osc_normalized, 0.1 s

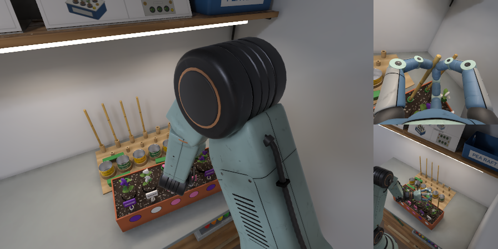R 485 -125 1134, 68 -73 -4, -73 -68 -3, 5, tips 0 -15 133, 7 5 133, -6 5 133. Base. Camera 45 169 1574, 68 -37 -63, -48 -88 0

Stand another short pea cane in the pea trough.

[0.000, 0.000, 0.000, 0.000, 0.000, 0.000, 1.00, 0.000, -0.012, 0.005, 0.019, 0.015, 0.006, -0.023, 0.010, 0.011, 0.000, 0.000, 0.000]
